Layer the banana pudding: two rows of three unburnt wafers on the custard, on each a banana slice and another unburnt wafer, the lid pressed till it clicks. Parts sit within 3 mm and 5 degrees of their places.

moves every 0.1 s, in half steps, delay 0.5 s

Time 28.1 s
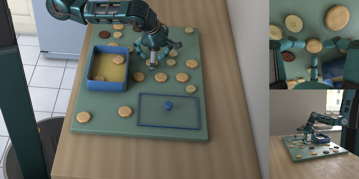C545 R531723504500600500411500455048t500468636i528516637m472516637e453674519

hold
Rt500504500i496498500m504498500
hold
Ri495497500
Rt500505500i495497500m505497500
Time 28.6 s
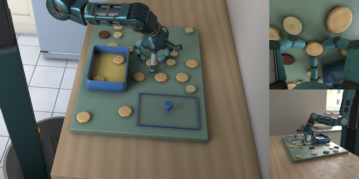C545 R531725504500600500411500455048t500468636i528516637m472516637e453674519

Rt500505500i495497500m505497500
Rt500501500i495497500
Rt500501498i497498498m503498498
Rt500503497i495497496m505497496
R500498500
R500492500
R497478500502502501500
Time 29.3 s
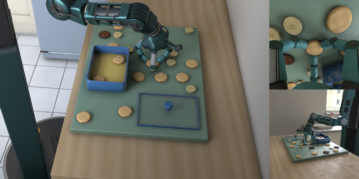C545 R531725504500600500411500455037t500473638i523513637m476514638e453674519

R490462499502504504500
R474452499506506508500
R449452499511510512500
R425458499514514514500
R412466499516514516500
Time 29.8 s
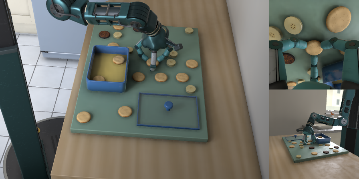C545 R531724504500600500410500455037t500473636i523513637m477514637e453674519

R408472498516514516500
R406478500514514514500
R405484501516514516500
R405490501514514517500
R415498499514514517500
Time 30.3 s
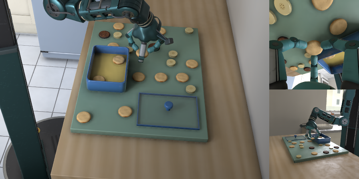C545 R518712504492599509407496463037t500472636i523513637m477514637e451674519

R430506499514512514500
R454514498511510512500
R476516501506506508500
R490514499503502505500
hold
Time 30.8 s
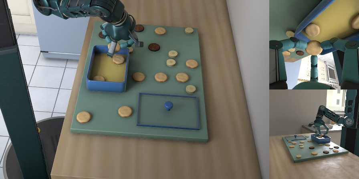C545 R494708504482595524404488474037t500472637i522513636m477514637e441674525

hold
hold
R505500494
R507502488
R506510490
